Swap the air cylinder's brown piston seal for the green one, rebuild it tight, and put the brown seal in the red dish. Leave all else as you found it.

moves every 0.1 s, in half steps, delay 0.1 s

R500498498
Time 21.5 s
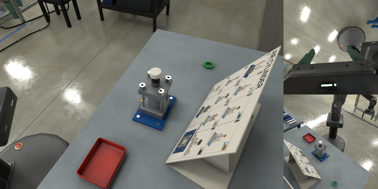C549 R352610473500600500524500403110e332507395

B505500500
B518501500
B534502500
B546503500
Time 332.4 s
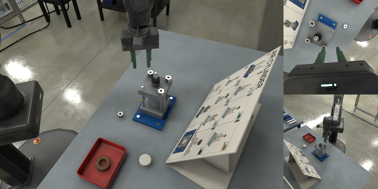C549 R493618382501600500402501483036e412517382

R447578463500410502500
R457586459500416500500
R459588457500418500500
R459586457500420500500
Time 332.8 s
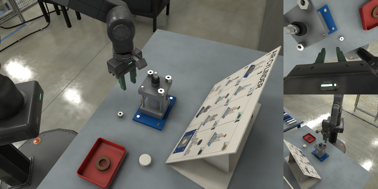C549 R481636374500600500434500425036e411516380

R463582460500426500500
R468572466500434500500
R474554474500448500500
R481536481498466498500
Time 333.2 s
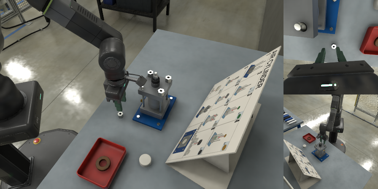C549 R474653366500600501482501402036e418521377

R489516491498482498500
hold
hold
R498516500
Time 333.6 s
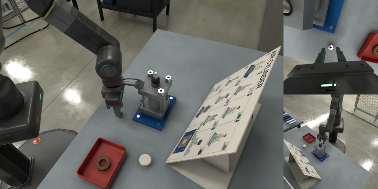C549 R472657364500600500494500400036e420522377

R498532500500500500500
R498536500
R498532500
R498518500500498500500
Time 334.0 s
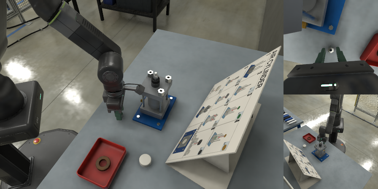C549 R472663364500600500494500400036e425525377

R498504500
hold
R498498500500500500464
hold
hold
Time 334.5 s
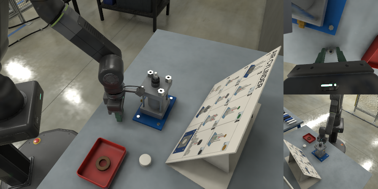C549 R472665364500600500495500400036e426527377

hold
hold
hold
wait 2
R498476500500498500500
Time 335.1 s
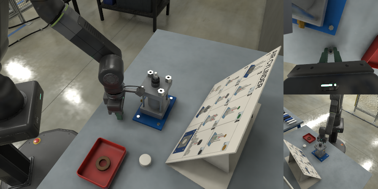C549 R472665364500600500495500400018e426527377

R500452500500488500500
R504442502500462500500
R508444501500432500500
R510442503500410500500
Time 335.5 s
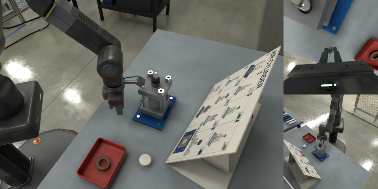C549 R473655364500600500516500401018e421522377

R512440503500396500500
R512440503500390500500
R512442503500390500500
R512442503500390500500
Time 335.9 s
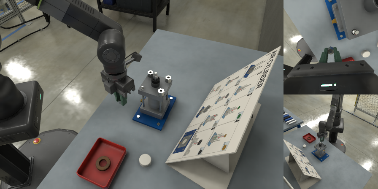C549 R476642365500600500581500442018e414518376

R514442503500388500500
R520448505500388500500
R528454506500390500500
R537460508500390500500
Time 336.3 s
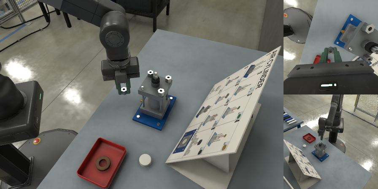C549 R481630366500600500597500523018e409515376

R541466507502390500500
R545472509502392500500
R545476509500400498500
R537482508500420498500
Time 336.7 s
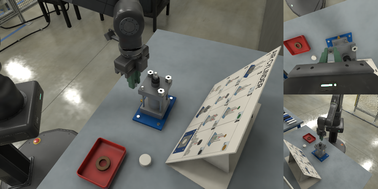C549 R490623367500600500549500587018e411516377

R524494504500444500500
R514512501500468500500
R504528502500488498500
R500530500
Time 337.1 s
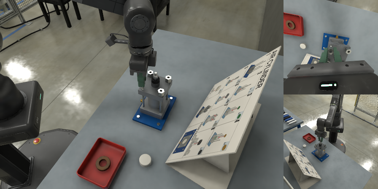C549 R496624368500600500514500599018e415519377

R498522500
R496510500500500500500
hold
hold
R498502500500548500500
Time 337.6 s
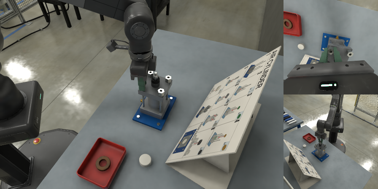C549 R496628368500600500514500599018e417520377

R498502500500596500500
R498502500500612500500
R498502500500614500500
R498502502502616500500
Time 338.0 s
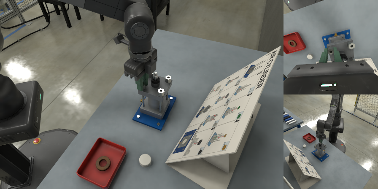C549 R496628368500600500565500576018e417520377

R498502502502616500500
R498502502500616500500
R498502502500616500500
R498502502502614500500
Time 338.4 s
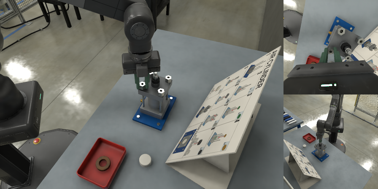C549 R495628368500600500600500499018e418520377

R500502502500614500500
R500500502500616500500
R500500502500616500500
R500500502500616500500
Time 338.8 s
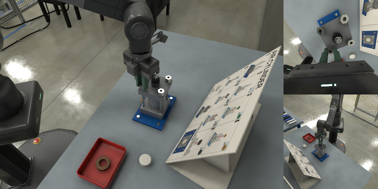C549 R495628368500600500564500423018e418520377

R500500502500614498500
R500500500500614498500
R500500500500616500500
R500500500500616500500
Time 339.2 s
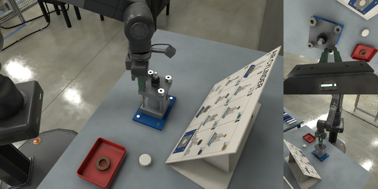C549 R495628368500600500483500402018e417520377

R500500500500614498500
R500500500500614498500
R500500500500616500500
R500500500500614500500
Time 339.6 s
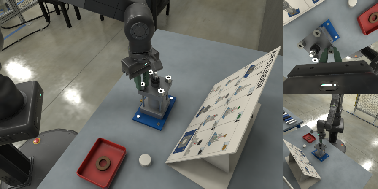C549 R495628369500600500413500450018e417520377

R500500498500614500500
R500500498500614500500
R498500498500614500500
R498500498500614500500
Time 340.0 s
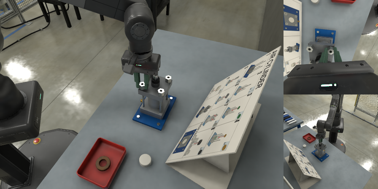C549 R495628369500600500406500535018e418520377

R498500498500606500515
R498500500500564500508
R498500500500522500500
hold
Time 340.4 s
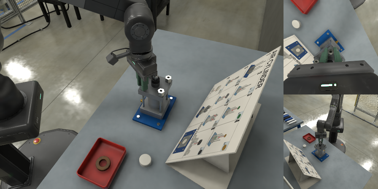C549 R496628368500600500451500587018e418520377

hold
hold
R498498500500492500500
R498498500500452500500
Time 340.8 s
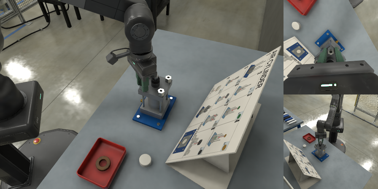C549 R496629368500600500453500588026e418520377

R498498500500408500500
R498498500500390500500
R498498500500386500500
R498498500500386498500
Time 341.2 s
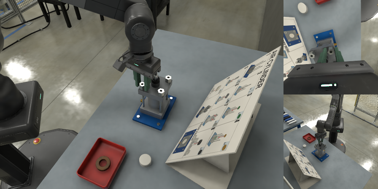C549 R496628368500600500412500548026e418520377

R498498500500386498500
R496498500500386500500
R498498500500386500500
R498500500500386500500
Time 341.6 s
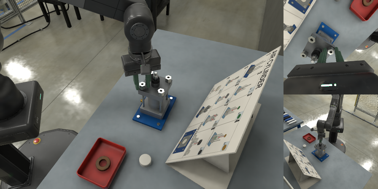C549 R495628368500600500407500464026e417520377

R498500500500386500500
R498498500500386500500
R498498500500386500500
R498498500500386500500
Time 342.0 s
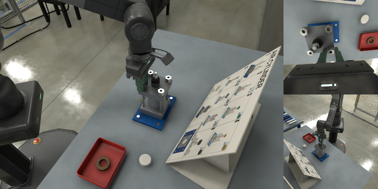C549 R495628368500600500468500405026e418520377

R498498500500386500500
R498498500500386498500
R498500500500386498500
R498500500500386500500
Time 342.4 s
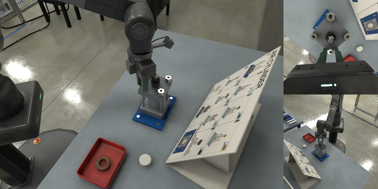C549 R495628368500600501552500415026e418520377

R498498500498386500500
R498498500500386498500
R498498500500386500500
R498498500500388500500
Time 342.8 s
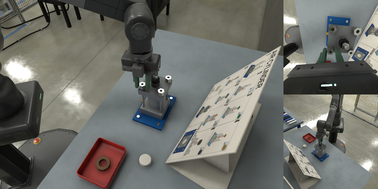C549 R495628368500600500599500485026e417520377

R498498502500386500500
R498498500500386498500
R498500500500394498474
R498500500500434500500
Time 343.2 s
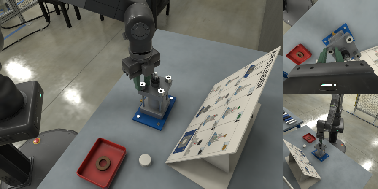C549 R496628368500600500575500566026e418520377

R498498500
hold
hold
hold
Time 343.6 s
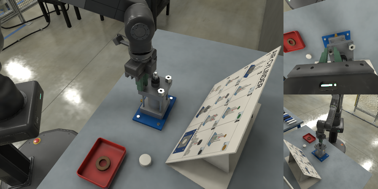C549 R495629368500600500553500585018e418520377

R498498500500508500500
R498498500500548500500
R498498500500590500500
R498498500500610500500
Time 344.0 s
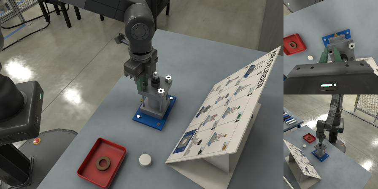C549 R495629368500600500566500575018e418520377

R498498500500614500500
R498498502500614500500
R498498502500614500500
R498498502500614500500
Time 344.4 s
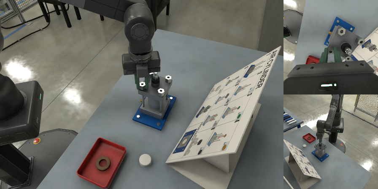C549 R495629368500600500600500500018e418520377

R498498502500614500500
R500498500500614500500
R500498500500614500500
R500498500500614500500
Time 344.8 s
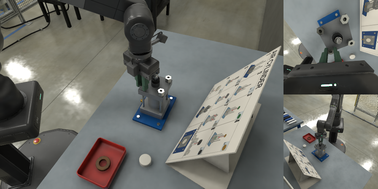C549 R495629368500600500564500423018e418520377

R500498500500614500500
R500498500500614500500
R500498500500614500500
R500498500500614500500
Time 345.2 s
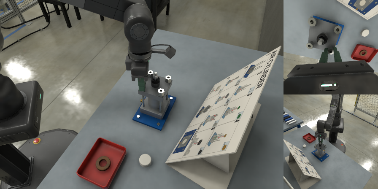C549 R495629368500600500483500402018e418520377

R500498500500614500500
R500498500500614500500
R500498500500614500500
R500498500500614500500
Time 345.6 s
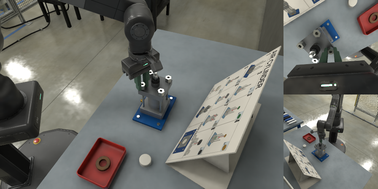C549 R495629368500600500413500450018e418520378

R500498500500614500500
R498498500500614500500
R498498500500614500500
R498498500500614500500
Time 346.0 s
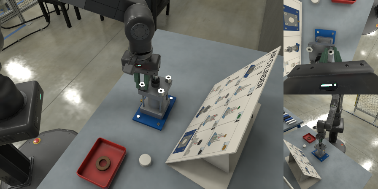C549 R495629368500600500406500534018e418520378

R498498500500606500514
R498498500500566500508
hold
hold
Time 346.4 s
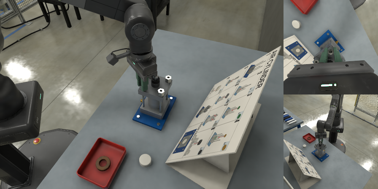C549 R495629368500600500452500588018e418520377

R498498500500500500500
hold
hold
hold
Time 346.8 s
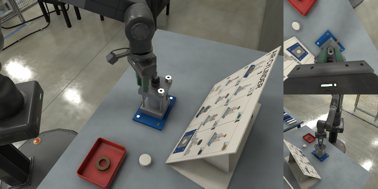C549 R495629368500600500453500588026e418520377

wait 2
R498498500500452500500
R498498500500402500500
R498498500500386500500
R498500500500386500500
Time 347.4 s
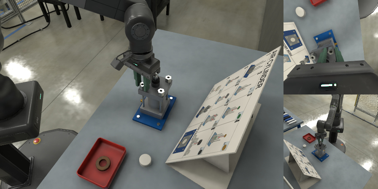C549 R495629368500600500418500557026e418520378

R498500500500386500500
R498498500502386500500
R498498500502386500500
R498498500500386500500
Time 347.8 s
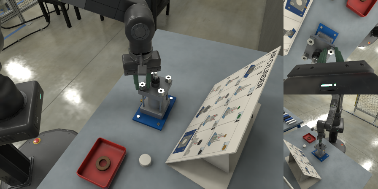C549 R495629368500600500404500474026e418520377

R498498500500386500500
R498498500500388500500
R498500500500388498500
R498500500500386498500
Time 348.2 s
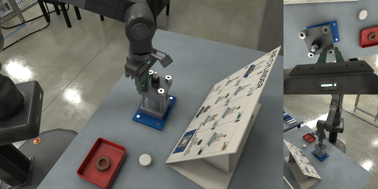C549 R496629368500600500458500409026e418520377

R498498500500386500500
R498498500500386500500
R498498500500386500500
R498498500500386500500
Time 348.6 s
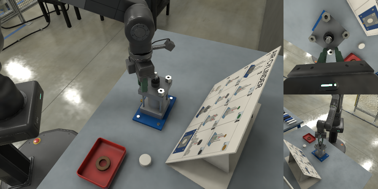C549 R496629368500600501542500409026e418520377

R498498500500386500500
R498498500500386498500
R498498500500386498500
R496498500500386500500
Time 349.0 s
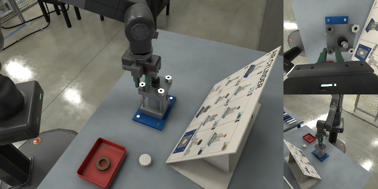C549 R496629368500600501597500474026e418520377

R498500500498386500500
R498500500500386498500
R498498500500386500500
R498498500500394500474
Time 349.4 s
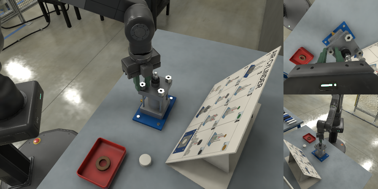C549 R495629368500600500582500558026e418520377

R498498502500434500500
R498498500
hold
hold
